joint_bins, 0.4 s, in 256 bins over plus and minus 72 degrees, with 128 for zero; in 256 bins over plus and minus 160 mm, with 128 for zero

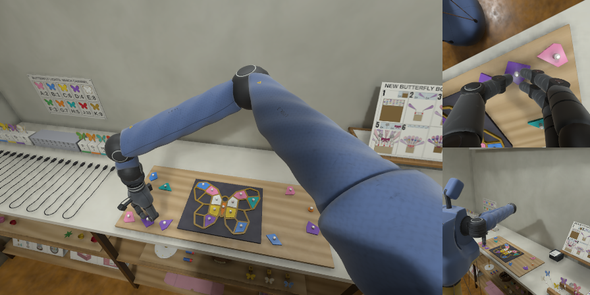R joints 92 7 -112 96 -68 -1 144, 685 122 46, 0 0 -100, 82 57 0, 12, tips 0 -18 176, 15 16 178, -15 17 178. Torso joints 778. Head -17 38. Camera 141 -28 786, 75 -23 -62, -29 -96 0

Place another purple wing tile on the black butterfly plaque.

128 128 127 127 129 128 128 20 128 128 128 128 128 128 128 128 128 128 128 128
